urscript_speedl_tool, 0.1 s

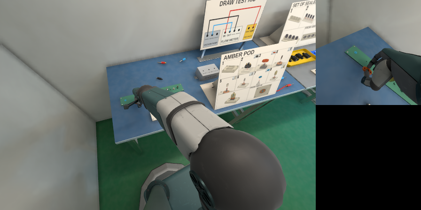R -113 590 350, -9 99 -7, -32 3 95, 4, tips 18 32 106, 18 59 108, 7 43 67. Base. Head 64 60. Camera 625, 0 87 49, 100 0 0

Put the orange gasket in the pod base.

speedl(in_tool([-0.082, -0.177, -0.025, 0.06, 0.06, 0.17]), a=5)
rq_move(255)
set_thumb([0.000, 0.000, 0.000])
set_index([0.000, 0.000, 0.000])
set_middle([0.000, 0.010, -0.009])
set_base([0.000, 0.000, 0.00])
set_head([0.00, 0.00])
